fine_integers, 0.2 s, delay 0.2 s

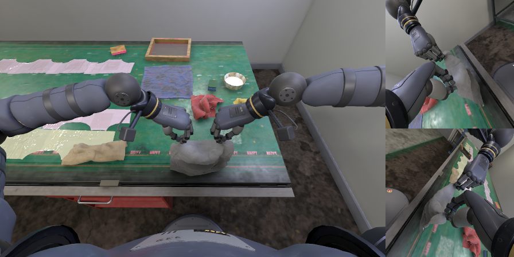R 381 -96 1073, 0 3 -100, 4 100 3, 0, tips 15 45 122, 23 55 124, 6 51 122, -10 43 56, -22 42 51. L 380 41 1073, 0 -3 -100, -4 100 -3, 0, tips 14 -42 123, 23 -53 124, 6 -52 123, -10 -43 56, -22 -42 51. Base. Head 0 55. Camera 122 0 1500, 57 0 -82, 0 -100 0
38053,-9636,107344,-582,-31398,-548,0,1452,4457,12191,2285,5533,12422,605,5083,12217,-1007,4289,5619,-2218,4183,5138,38006,4114,107293,-555,31376,-541,0,1410,-4150,12251,2255,-5321,12406,598,-5189,12317,-986,-4338,5583,-2155,-4177,5057,0,0,0,6,9602

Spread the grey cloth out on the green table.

41498,-9726,105387,-591,-31442,-559,0,1726,5749,11640,2127,4703,12104,587,4804,12082,-1017,4299,5634,-2179,4133,5176,41524,4114,105391,-559,31353,-548,38,1681,-5756,11569,2121,-4612,12106,559,-4655,12054,-1012,-4269,5646,-2116,-4180,5043,1,1,-1,3,9602
